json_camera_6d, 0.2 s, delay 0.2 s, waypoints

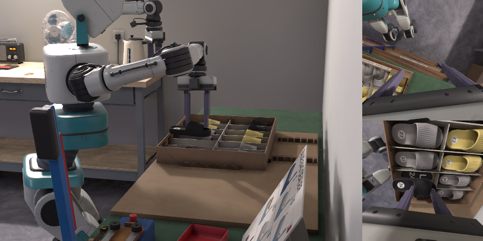R 56 13 1895, 0 100 1, 95 1 -31, 54. L -111 -214 2291, 1 97 26, -28 -24 93, 128. Base. Camera 626, -1 -97 -26
{"right": {"position": [0.056, 0.013, 1.895], "rotation": [0.310, -0.013, 0.951, 0.951, 0.006, -0.310], "gripper": 0.054}, "left": {"position": [-0.111, -0.214, 2.291], "rotation": [-0.960, 0.084, -0.268, -0.280, -0.242, 0.929], "gripper": 0.128}, "base": [0.000, 0.000, 0.000]}

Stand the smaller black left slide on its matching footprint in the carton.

{"right": {"position": [0.059, 0.017, 1.901], "rotation": [0.239, -0.027, 0.971, 0.971, -0.006, -0.239], "gripper": 0.048}, "left": {"position": [-0.110, -0.214, 2.290], "rotation": [-0.960, 0.084, -0.268, -0.280, -0.242, 0.929], "gripper": 0.128}, "base": [0.000, 0.000, 0.000]}
